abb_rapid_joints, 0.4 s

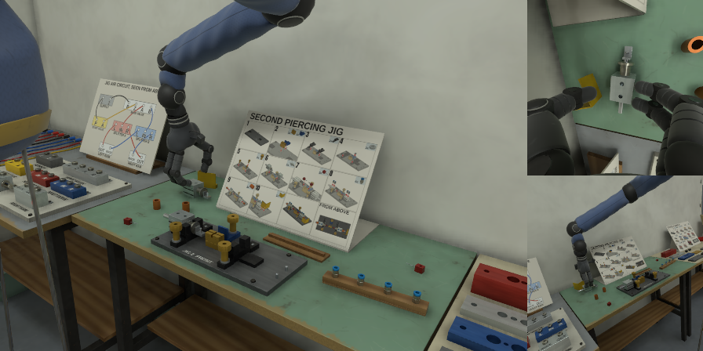R joints 78 19 -106 83 -69 -25 -1, 843 -66 62, 25 -12 -96, -87 41 -27, 58, tips 0 -41 166, 15 40 167, -15 39 167. Torso joints 885. Base. Camera -317 -604 521, 91 25 -34, 27 -96 2
MoveAbsJ [78.5,19.3,-106.4,83.3,-68.8,-24.8,-0.5], vmax, fine, tool0;
g_MoveTo 57.6;
Set_thumb [0.0,-40.7,166.2];
Set_index [15.2,39.6,167.4];
Set_middle [-15.2,39.2,167.4];
Set_torso [885.2];
Set_base [0.0,0.0,0.0];

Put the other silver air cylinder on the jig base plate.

MoveAbsJ [76.2,18.2,-106.9,80.4,-66.9,-25.7,-1.3], vmax, fine, tool0;
g_MoveTo 52.3;
Set_thumb [0.0,-38.3,164.0];
Set_index [15.2,38.4,167.4];
Set_middle [-15.2,38.1,167.4];
